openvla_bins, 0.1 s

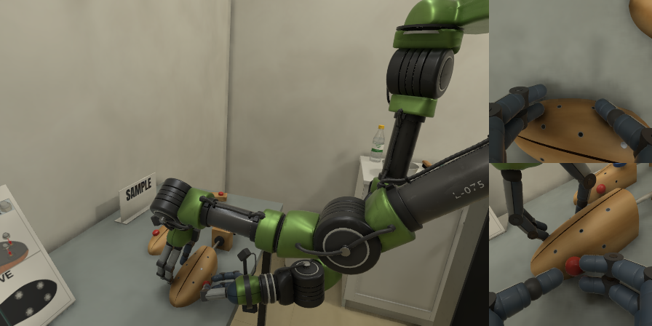R -86 291 724, -80 16 58, 59 2 81, 14, tips 0 -16 129, 12 17 130, -12 15 130. L -174 264 773, -24 91 35, 36 -25 90, 54, tips 0 36 145, 12 -34 147, -12 -36 147. Base. Camera 543, 5 -95 -32

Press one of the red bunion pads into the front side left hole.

128 128 128 128 128 128 15 128 130 128 128 127 128 128 126 128 128 128 128 128 128 128 106 128 128 128 128 128 128 128 128 128 128 128 128
